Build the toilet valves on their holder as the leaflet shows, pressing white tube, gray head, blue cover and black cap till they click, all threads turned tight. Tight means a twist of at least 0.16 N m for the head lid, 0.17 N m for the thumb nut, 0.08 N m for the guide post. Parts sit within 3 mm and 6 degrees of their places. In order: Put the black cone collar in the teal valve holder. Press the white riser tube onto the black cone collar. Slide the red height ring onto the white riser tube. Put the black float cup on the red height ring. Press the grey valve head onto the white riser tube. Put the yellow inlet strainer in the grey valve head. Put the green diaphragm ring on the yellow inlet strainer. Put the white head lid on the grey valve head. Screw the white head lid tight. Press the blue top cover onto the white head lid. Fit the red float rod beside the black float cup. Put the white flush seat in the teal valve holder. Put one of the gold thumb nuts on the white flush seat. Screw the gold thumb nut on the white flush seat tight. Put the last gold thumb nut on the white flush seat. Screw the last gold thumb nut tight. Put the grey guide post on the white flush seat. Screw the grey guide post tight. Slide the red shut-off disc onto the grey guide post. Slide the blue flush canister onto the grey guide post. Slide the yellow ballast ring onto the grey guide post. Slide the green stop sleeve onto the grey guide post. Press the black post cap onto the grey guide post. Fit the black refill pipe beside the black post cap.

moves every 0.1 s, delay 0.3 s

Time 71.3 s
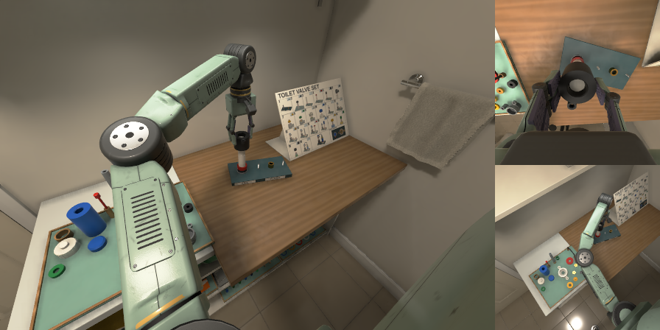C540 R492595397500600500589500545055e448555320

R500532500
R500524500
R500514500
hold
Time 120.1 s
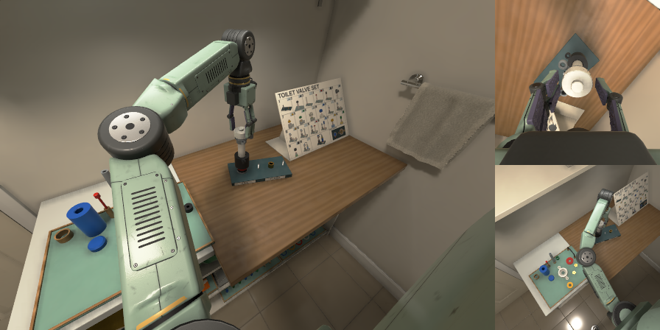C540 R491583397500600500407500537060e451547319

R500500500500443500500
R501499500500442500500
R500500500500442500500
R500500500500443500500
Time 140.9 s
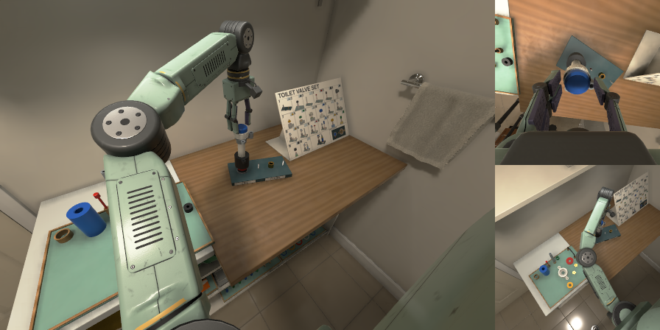C540 R491579397502600503572497569055e451545318

R482484490499494500500e491488488
R468490482499487499500
R459496475499481499500
R454503471499477498500
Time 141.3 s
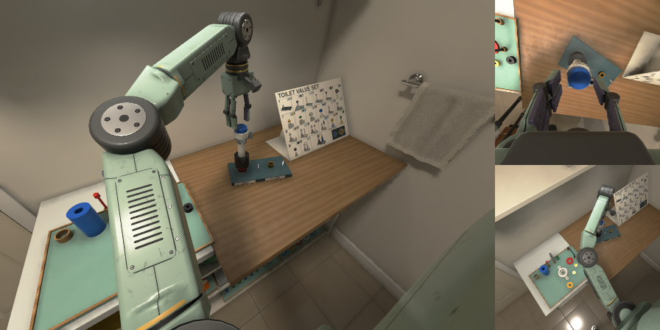C540 R488573395501600503570497572055e450542316

R453505469498474498500
R452506467498470498500
R455506467498468498500e463507465
R453507466498466498500e464509463
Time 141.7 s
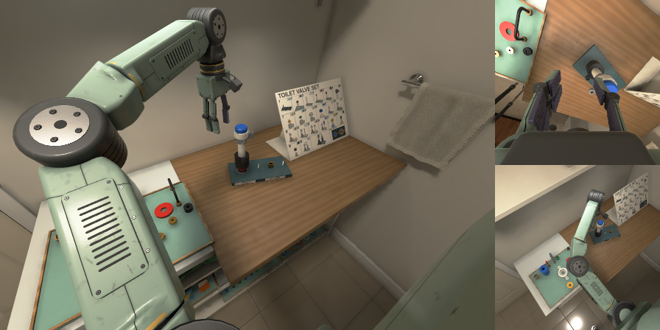C540 R470573383503600502543497590055e434539302

R453507467498465497500
R454506468499465497500
R453506468499463498500
R452506469500463498500e477510459
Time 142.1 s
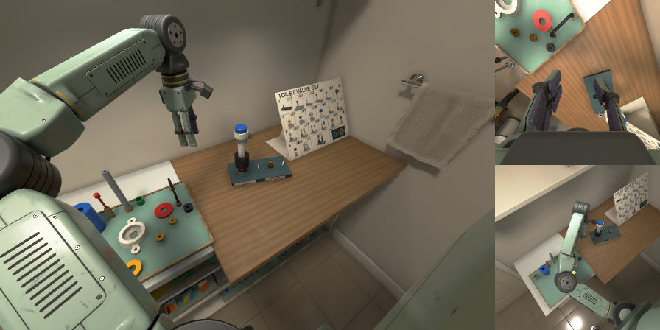C540 R451576370505600503497498600055e419541286

R452507471500464497500e479513461
R451507473500465497500e485508461
R449506474500465498500
R448506476501467498500
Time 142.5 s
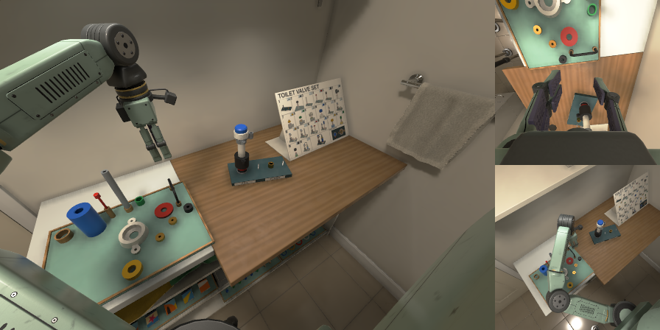C540 R431579357507600506447498585055e410544268

R448506479501470499500
R448509482501473499500
R447512485501476499500
R451520488501480499500
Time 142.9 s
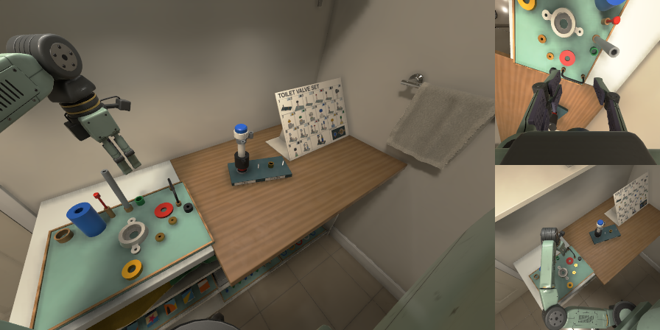C540 R410581347506599510414500551055e406545253

R459529492501486500500
R470533495500491501500
R485529499500496501500
R496519500
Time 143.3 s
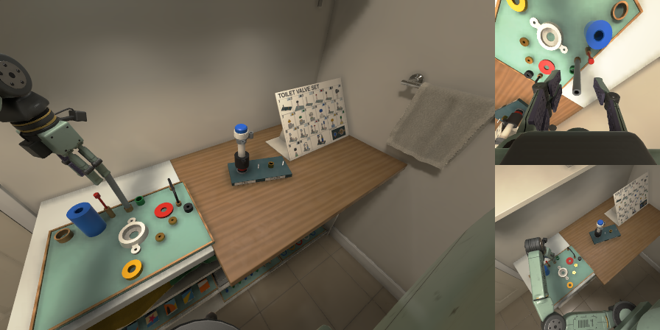C540 R389589341504599513403501523055e404549247

R499510500
hold
hold
hold
